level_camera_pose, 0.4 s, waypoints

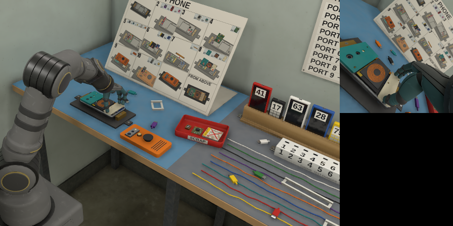R -145 757 1136, 2 100 0, 59 -1 81, 57, tips 12 6 105, 18 74 106, 4 77 105. Base. Camera 804, 4 56 83, 100 -7 0
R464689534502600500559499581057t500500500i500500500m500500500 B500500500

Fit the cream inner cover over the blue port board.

R464690534502600500558499581075t501489500i500510500m500506500
